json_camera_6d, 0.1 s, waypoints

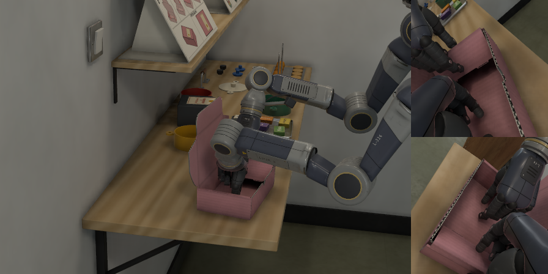R 116 80 1867, 1 90 44, -39 41 -82, 18, tips 14 24 125, 15 71 125, 6 44 75, -10 40 66, -21 39 59. L 80 153 1768, -4 93 38, -19 36 -91, 14, tips 15 -26 124, 15 -67 125, 7 -43 74, -10 -40 66, -22 -39 60. Base. Camera 799, 2 -93 -36
{"right": {"position": [0.116, 0.080, 1.867], "rotation": [0.919, 0.167, -0.358, -0.395, 0.409, -0.823], "gripper": 0.018, "thumb": [0.014, 0.024, 0.125], "index": [0.015, 0.071, 0.125], "middle": [0.006, 0.044, 0.075], "ring": [-0.010, 0.040, 0.066], "little": [-0.021, 0.039, 0.059]}, "left": {"position": [0.080, 0.153, 1.768], "rotation": [0.981, 0.111, -0.162, -0.192, 0.361, -0.913], "gripper": 0.014, "thumb": [0.015, -0.026, 0.124], "index": [0.015, -0.067, 0.125], "middle": [0.007, -0.043, 0.074], "ring": [-0.010, -0.040, 0.066], "little": [-0.022, -0.039, 0.060]}, "base": [0.000, 0.000, 0.000]}

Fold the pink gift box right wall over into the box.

{"right": {"position": [0.117, 0.088, 1.874], "rotation": [0.935, 0.144, -0.325, -0.352, 0.509, -0.786], "gripper": 0.007, "thumb": [0.015, 0.031, 0.123], "index": [0.016, 0.061, 0.123], "middle": [0.006, 0.044, 0.072], "ring": [-0.010, 0.040, 0.064], "little": [-0.021, 0.040, 0.057]}, "left": {"position": [0.079, 0.171, 1.771], "rotation": [0.980, 0.103, -0.169, -0.196, 0.369, -0.908], "gripper": 0.028, "thumb": [0.008, -0.013, 0.125], "index": [0.015, -0.068, 0.125], "middle": [0.006, -0.043, 0.074], "ring": [-0.010, -0.040, 0.066], "little": [-0.021, -0.040, 0.059]}, "base": [0.000, 0.000, 0.000]}
